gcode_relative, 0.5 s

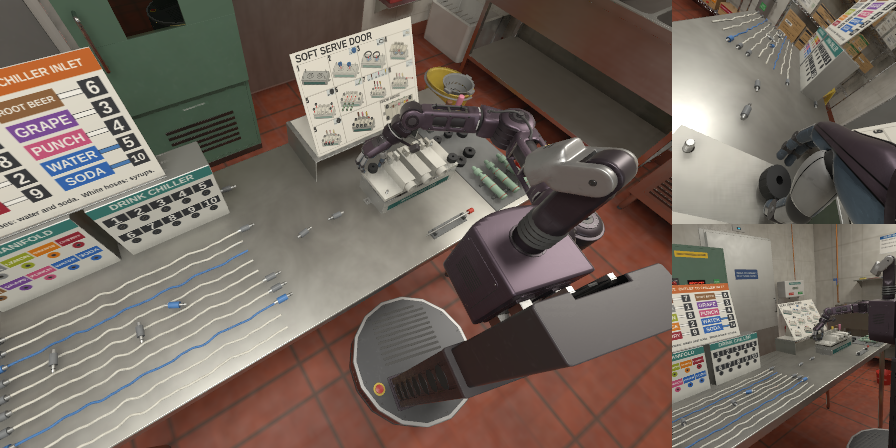R 501 104 925, 0 0 -100, 6 100 0, 43, tips 7 10 104, 20 65 105, 6 66 105, -9 34 55, -18 32 50. Base. Camera -108 435 1703, 48 -18 -86, -29 -96 4

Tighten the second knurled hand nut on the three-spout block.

G91 G1 X-0.3 Y-4.1 Z0.2 A0.0 B0.0 C0.0 S40.5
M100 (thumb) 2.4 3.7 0.9
